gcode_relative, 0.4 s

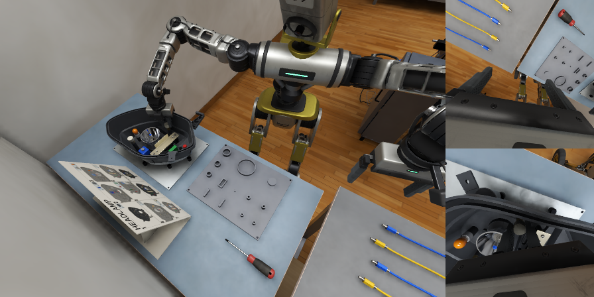R 242 -529 101, 0 0 -100, -25 97 0, 23. L 459 240 366, 0 0 -100, 0 -100 0, 110. Base. Camera 763 -15 836, -52 -23 -82, -32 94 -7

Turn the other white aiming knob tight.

T1 G91 G1 X0.0 Y0.0 Z0.0 A0.0 B0.0 C50.2 S38.4
